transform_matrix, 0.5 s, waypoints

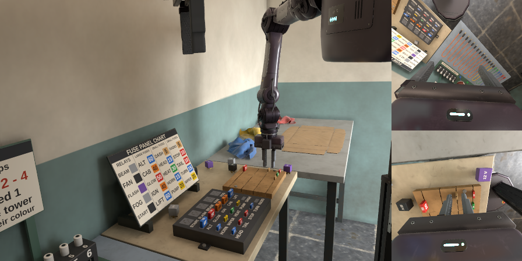R 117 -485 51, 0 0 -100, -80 61 0, 23. L 499 115 516, 0 0 -100, 0 100 0, 110. Base. Camera 578 645 498, -14 -96 -24, -99 16 -5
right matrix: -0.606 -0.796 0.003 0.117 -0.796 0.606 0.002 -0.485 -0.003 -0.001 -1.000 0.051; gripper: 0.023
left matrix: -1.000 0.000 -0.002 0.499 0.000 1.000 0.002 0.115 0.002 0.002 -1.000 0.516; gripper: 0.110
base: 0.000 0.000 0.000

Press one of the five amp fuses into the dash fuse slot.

right matrix: -0.614 -0.790 0.000 0.118 -0.790 0.614 0.001 -0.484 -0.001 0.000 -1.000 0.035; gripper: 0.000
left matrix: -1.000 0.000 -0.002 0.499 0.000 1.000 0.002 0.115 0.002 0.002 -1.000 0.515
base: 0.000 0.000 0.001
